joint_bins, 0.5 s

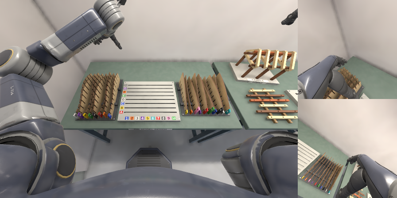R joints 72 102 -29 77 84 -116 7, 410 -428 539, 0 0 -100, 100 0 0, 96, tips 15 -12 123, 24 105 124, 6 106 125, -10 40 67, -21 39 59. L joints 28 97 -74 81 42 -104 111, 635 203 381, 42 -5 -91, -42 -89 -14, 96, tips 15 12 123, 21 -106 124, 4 -106 125, -13 -107 122, -28 -104 102. Torso joints 671. Base. Head 0 57. Camera 104 -1 663, 54 0 -84, 0 -100 0

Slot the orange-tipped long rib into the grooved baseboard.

128 129 128 127 128 128 128 255 128 128 128 128 128 128 128 128 128 128 128 128 128 128 128 166 124 74 152 173 135 197 255 128 128 128 128 128 128 128 128 128 128 128 128 128 128 128 127 128 128 128 128 128
